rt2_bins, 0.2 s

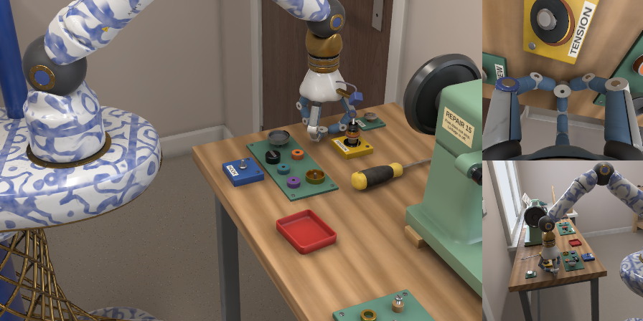R 557 49 1, 1 0 -100, -100 -5 -1, 25, tips 0 -21 131, 17 11 132, -19 10 132. Base. Camera 306 -1210 738, 6 85 -53, 100 -8 -3

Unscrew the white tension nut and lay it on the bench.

0 128 128 139 128 128 128 198 128 127 128 130 129 128 127 129 128 128 128 128
